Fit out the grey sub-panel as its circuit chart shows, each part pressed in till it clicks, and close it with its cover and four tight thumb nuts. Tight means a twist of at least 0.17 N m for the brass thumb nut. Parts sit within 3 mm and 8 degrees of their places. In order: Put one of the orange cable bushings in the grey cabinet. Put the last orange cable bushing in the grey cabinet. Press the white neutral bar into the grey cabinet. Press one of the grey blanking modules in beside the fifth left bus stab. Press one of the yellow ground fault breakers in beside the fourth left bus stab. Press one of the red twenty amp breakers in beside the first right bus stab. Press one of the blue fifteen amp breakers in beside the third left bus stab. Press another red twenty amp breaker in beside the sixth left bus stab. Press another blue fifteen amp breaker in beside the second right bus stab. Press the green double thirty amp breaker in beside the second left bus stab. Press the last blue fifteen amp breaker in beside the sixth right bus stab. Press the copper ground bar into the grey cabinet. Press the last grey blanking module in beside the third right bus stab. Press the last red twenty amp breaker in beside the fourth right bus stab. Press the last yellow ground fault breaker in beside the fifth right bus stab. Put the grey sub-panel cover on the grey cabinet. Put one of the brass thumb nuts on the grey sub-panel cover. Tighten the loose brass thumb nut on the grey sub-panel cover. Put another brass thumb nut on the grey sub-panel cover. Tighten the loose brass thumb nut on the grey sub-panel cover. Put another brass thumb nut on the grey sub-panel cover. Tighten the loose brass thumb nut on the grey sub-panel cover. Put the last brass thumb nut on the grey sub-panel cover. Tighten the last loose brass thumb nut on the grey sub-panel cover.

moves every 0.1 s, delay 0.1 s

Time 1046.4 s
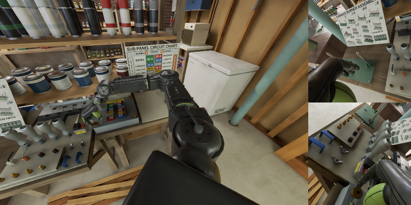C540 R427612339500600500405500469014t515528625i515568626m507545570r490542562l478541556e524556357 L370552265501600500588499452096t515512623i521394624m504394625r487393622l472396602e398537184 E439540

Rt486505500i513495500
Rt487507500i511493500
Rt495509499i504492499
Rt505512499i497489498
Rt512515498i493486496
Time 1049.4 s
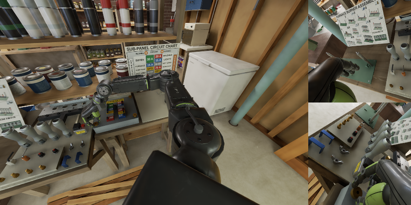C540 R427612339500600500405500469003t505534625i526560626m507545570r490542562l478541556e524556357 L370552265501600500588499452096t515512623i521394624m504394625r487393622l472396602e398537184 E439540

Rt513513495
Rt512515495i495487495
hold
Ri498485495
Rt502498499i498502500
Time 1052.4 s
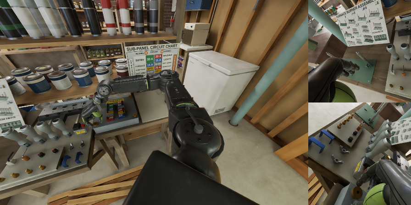C540 R427612339500600500405500469015t511527624i519569625m507545570r490542562l478541556e524556357 L370552265501600500588499452096t515512623i521394624m504394625r487393622l472396602e398537184 E439540

Rt494508499i506492499
Rt503511499i498489498
Rt510514498i493486496
Rt511514498i492486496
Rt513509499i494490497
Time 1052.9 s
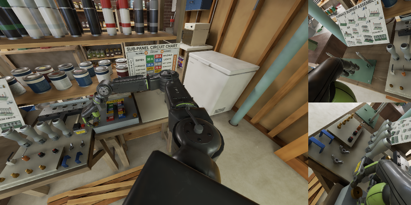C540 R427612339500600500405500469000t502536624i529558625m507545570r490542562l478541556e524556357 L370552265501600500588499452096t515512623i521394624m504394625r487393622l472396602e398537184 E439540

hold
Rt513510498i495490496
Rt513511496i494489495
Rt513513496
Rt513514495i495487495
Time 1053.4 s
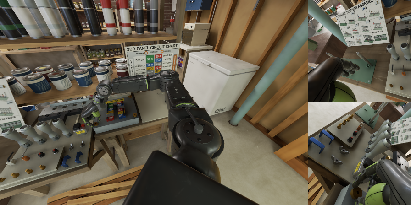C540 R427612339500600500405500469005t505533625i524561626m507545570r490542562l478541556e524556357 L370552265501600500588499452096t515512623i521394624m504394625r487393622l472396602e398537184 E439540

Rt512515495i496486495
Ri497485495
Rt508517494i499485495
Rt500498499i498502499
Rt498495500i499505500
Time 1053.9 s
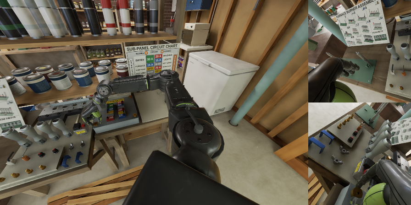C540 R427612339500600500405500469009t517531625i516564626m507545570r490542562l478541556e524556357 L370552265501600500588499452096t515512623i521394624m504394625r487393622l472396602e398537184 E439540

R501499499t496495500i501504500
Rt492498500i506501500
Rt488503500i512497500
Rt486507500i513494500
Rt491508500i509493500
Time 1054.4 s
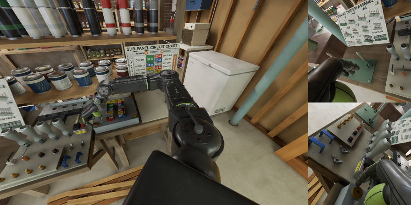C540 R427612339500600500405500469014t508527625i522568625m507545570r490542562l478541556e524556357 L370552265501600500588499452096t515512623i521394624m504394625r487393622l472396602e398537184 E439540

Rt500510499i501491498
Rt509513499i495487497
Rt512514498i493486496
Rt513509499i494490497
hold
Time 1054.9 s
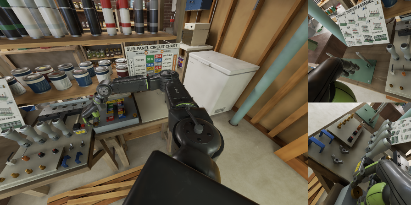C540 R427612339500600500405500469000t502536625i528558625m507545570r490542562l478541556e524556357 L370552265501600500588499452096t515512623i521394624m504394625r487393622l472396602e398537184 E439540

Rt513510498i494490496
Rt512511496
Rt513512496i494489495
Rt513514495i495488495
Ri495487495
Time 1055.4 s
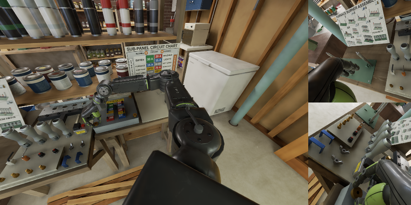C540 R427612339500600500405500469006t507533625i523562626m507545570r490542562l478541556e524556357 L370552265501600500588499452096t515512623i521394624m504394625r487393622l472396602e398537184 E439540

Rt510516495
Rt509516494i498485495
Rt502499499i497501499
Rt501496499i499504499
Rt499496500i500504500
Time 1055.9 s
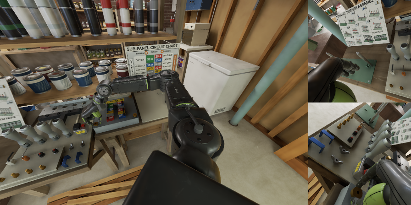C540 R427612339500600500405500469011t515530624i515566625m507545570r490542562l478541556e524556357 L370552265501600500588499452096t515512623i521394624m504394625r487393622l472396602e398537184 E439540

Rt496497500i505502500
Rt490501500i510499500
Rt486505500i513495500
Rt488507500i511494500
Rt496508500i504492500
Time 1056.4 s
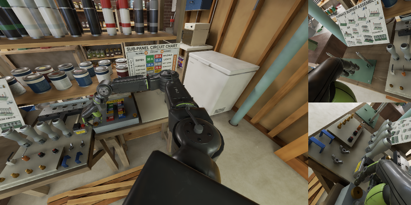C540 R427612339500600500405500469013t505528624i525567625m507545570r490542562l478541556e524556357 L370552265501600500588499452096t515512623i521394624m504394625r487393622l472396602e398537184 E439540

Rt506512499i497489498
Rt511515498i493485496
Rt513510499i494489496
hold
Rt512510498i494490496
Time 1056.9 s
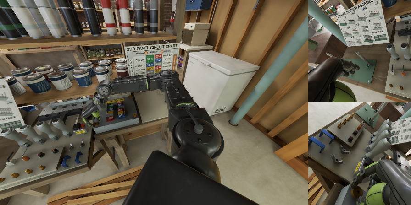C540 R427612339500600500405500469001t503536625i528558625m507545570r490542562l478541556e524556357 L370552265501600500588499452096t515512623i521394624m504394625r487393622l472396602e398537184 E439540

Rt512511497
Rt513512496i494489495
Rt513513495i494489495
Rt512514495i494488495
hold
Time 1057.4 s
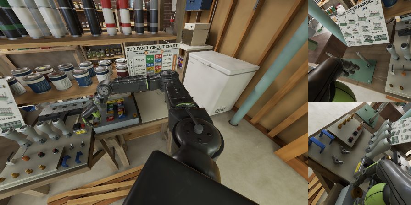C540 R427612339500600500405500469007t511531625i521562626m507545570r490542562l478541556e524556357 L370552265501600500588499452096t515512623i521394624m504394625r487393622l472396602e398537184 E439540

Rt508516494i498486495
Rt501500500i497501500
Rt499497500i498504500
Rt498495500i499505500
Rt496497499i501503499
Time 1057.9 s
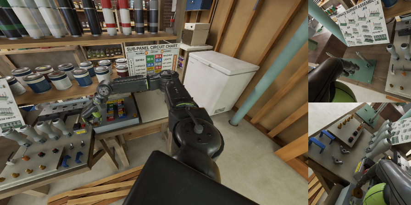C540 R427612339500600500405500469011t516529625i516566626m507545570r490542562l478541556e524556357 L370552265501600500588499452096t515512623i521394624m504394625r487393622l472396602e398537184 E439540

Rt491499500i507500500
Rt487504500i512497500
Rt487507500i513494500
Rt493508499i508493499
Rt502510499i500490498
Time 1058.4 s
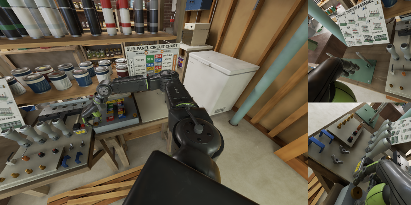C540 R427612339500600500405500469011t502530625i528565625m507545570r490542562l478541556e524556357 L370552265501600500588499452096t515512623i521394624m504394625r487393622l472396602e398537184 E439540

Rt509513499i494486497
Rt511514498i492486496
Rt512509499i494490497
Rt513509498
Ri495490496
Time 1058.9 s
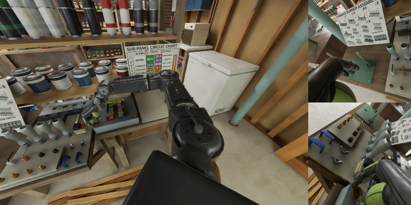C540 R427612339500600500405500469001t502536625i527559625m507545570r490542562l478541556e524556357 L370552265501600500588499452096t515512623i521394624m504394625r487393622l472396602e398537184 E439540

Rt513511496
Rt513513496i494489495
Rt512514495i494488495
Rt512515495
Ri497486495
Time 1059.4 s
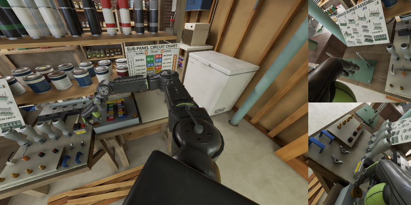C540 R427612339500600500405500469007t509532625i521563626m507545570r490542562l478541556e524556357 L370552265501600500588499452096t515512623i521394624m504394625r487393622l472396602e398537184 E439540

hold
Rt502498500i498502500
Rt500495500i499504500
Ri500504500
Rt495498500i505502500
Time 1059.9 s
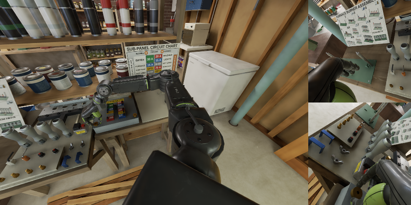C540 R427612339500600500405500469012t515529625i515567626m507545570r490542562l478541556e524556357 L370552265501600500588499452096t515512623i521394624m504394625r487393622l472396602e398537184 E439540

Rt489502500i511498500
R500499499t486506500i513494500
Rt490508499i510493499
Rt498509499i503492499
Rt506512498i496488497
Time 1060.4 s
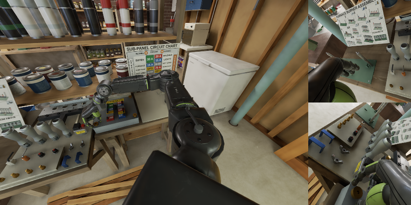C540 R427612339500600500405500469008t501531625i529563626m507545570r490542562l478541556e524556357 L370552265501600500588499452096t515512623i521394624m504394625r487393622l472396602e398537184 E439540

Rt511514498i493485496
Rt513510499i494490497
hold
Rt512510498i494490496
Rt512511497i494490495
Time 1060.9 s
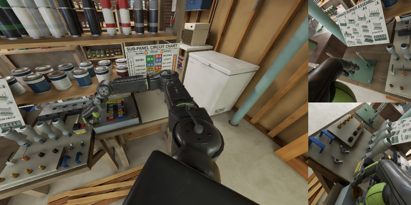C540 R427612339500600500405500469002t504535625i527559625m507545570r490542562l478541556e524556357 L370552265501600500588499452096t515512623i521394624m504394625r487393622l472396602e398537184 E439540

Rt513512496i494489495
Rt512514495i494488495
Rt511515495
Rt509516494i496486495
Rt507517494i498486495
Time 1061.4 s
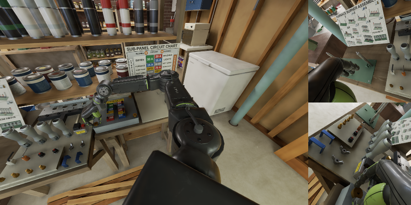C540 R427612339500600500405500469008t513531625i519563626m507545570r490542562l478541556e524556357 L370552265501600500588499452096t515512623i521394624m504394625r487393622l472396602e398537184 E439540

Rt500500499i497501500
Rt498496500i499504500
Rt498495500i500505500
Rt495497500i503503500
Rt490500500i508500500
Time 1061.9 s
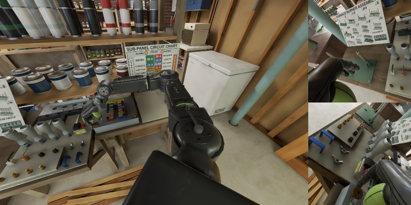C540 R427612339500600500405500469014t516528625i515567626m507545570r490542562l478541556e524556357 L370552265501600500588499452096t515512623i521394624m504394625r487393622l472396602e398537184 E439540

Rt486505500i512496500
Rt487507500i512493500
Rt494508499i506492499
Rt504511499i499490498
Rt511514498i494486496
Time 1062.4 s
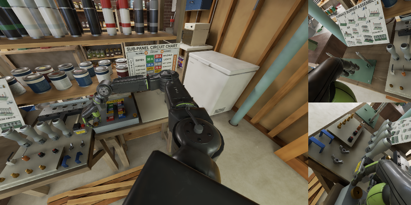C540 R427612339500600500405500469006t499533625i530562625m507545570r490542562l478541556e524556357 L370552265501600500588499452096t515512623i521394624m504394625r487393622l472396602e398537184 E439540

Rt511514498i493486496
Rt512509499i494490497
Rt513509498i494490496
hold
Rt513511497i494489495
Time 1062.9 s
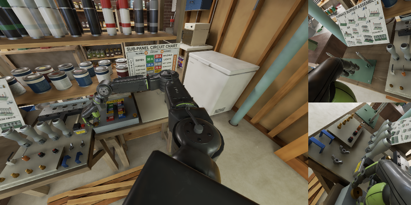C540 R427612339500600500405500469003t504534625i526560626m507545570r490542562l478541556e524556357 L370552265501600500588499452096t515512623i521394624m504394625r487393622l472396602e398537184 E439540

Rt513513496
Rt513514495i495488495
Ri496486495
Rt510516495
Ri499485495
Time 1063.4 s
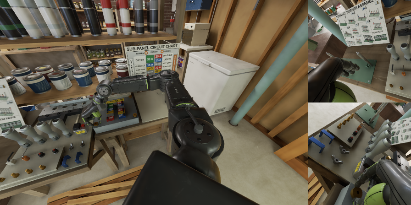C540 R427612339500600500405500469008t511531625i519564626m507545570r490542562l478541556e524556357 L370552265501600500588499452096t515512623i521394624m504394625r487393622l472396602e398537184 E439540

Rt502498499i498502499
Rt501495499i499505499
Rt499496500i501504500
Rt493498500i506501500
Rt488502500i511497500
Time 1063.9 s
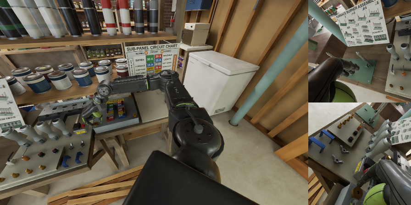C540 R427612339500600500405500469015t515527624i516568625m507545570r490542562l478541556e524556357 L370552265501600500588499452096t515512623i521394624m504394625r487393622l472396602e398537184 E439540

Rt486506500i513494500
Rt491508500i509493500
Rt500510499i502491499
Rt509513499i495487497
Rt512514498i493485496
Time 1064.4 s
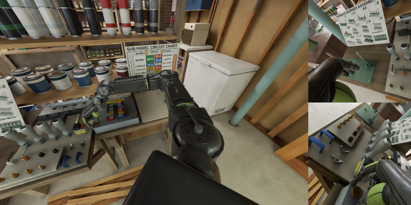C540 R427612339500600500405500469003t500535624i530561625m507545570r490542562l478541556e524556357 L370552265501600500588499452096t515512623i521394624m504394625r487393622l472396602e398537184 E439540

Rt513510499i494490497
hold
Rt513510498i494490496
Rt513511496i494490495
Rt513512496i494489495
